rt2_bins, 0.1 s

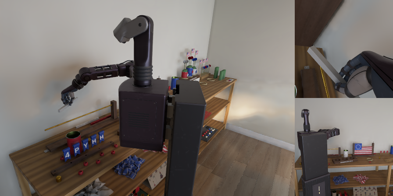R 527 -293 268, 8 1 -100, 98 18 8, 8, tips 13 29 104, 18 50 105, 3 48 105, -11 45 102, -23 46 92. Base. Camera -57 597 701, 14 -92 -37, -99 -16 3

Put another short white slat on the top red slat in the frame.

0 127 122 132 128 127 122 255 128 128 128 128 128 128 128 128 128 128 128 128 128 128 128 128 128 128
